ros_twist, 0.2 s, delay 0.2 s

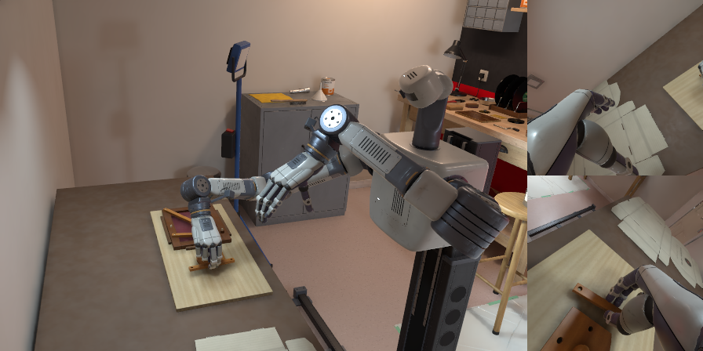R 613 -153 891, -1 0 -100, -9 100 0, 11, tips 15 32 125, 24 58 126, 6 59 126, -10 40 63, -21 39 57. L 520 141 1193, 0 0 -100, -100 0 0, 96, tips 15 12 123, 21 -106 124, 4 -106 125, -13 -107 122, -28 -104 102. Base. Camera 893 979 1651, -33 -86 -38, -94 34 4

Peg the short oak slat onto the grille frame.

right_twist: {linear: {x: 0.019, y: -0.188, z: 0.050}, angular: {x: -0.01, y: 0.00, z: -0.52}}
right_gripper: {position: 0.000}
right_thumb: {thumb_x: 0.000, thumb_y: 0.000, thumb_z: 0.000}
right_index: {index_x: 0.000, index_y: 0.000, index_z: 0.000}
right_middle: {middle_x: 0.000, middle_y: 0.000, middle_z: 0.000}
right_ring: {ring_x: 0.000, ring_y: 0.000, ring_z: 0.000}
right_little: {little_x: 0.000, little_y: 0.000, little_z: 0.000}
left_twist: {linear: {x: 0.000, y: 0.000, z: 0.000}, angular: {x: 0.00, y: 0.00, z: 0.00}}
left_gripper: {position: 0.096}
left_thumb: {thumb_x: 0.000, thumb_y: 0.000, thumb_z: 0.000}
left_index: {index_x: 0.000, index_y: 0.000, index_z: 0.000}
left_middle: {middle_x: 0.000, middle_y: 0.000, middle_z: 0.000}
left_ring: {ring_x: 0.000, ring_y: 0.000, ring_z: 0.000}
left_little: {little_x: 0.000, little_y: 0.000, little_z: 0.000}
cmd_vel: {linear: {x: 0.000, y: 0.000}, angular: {z: 0.00}}
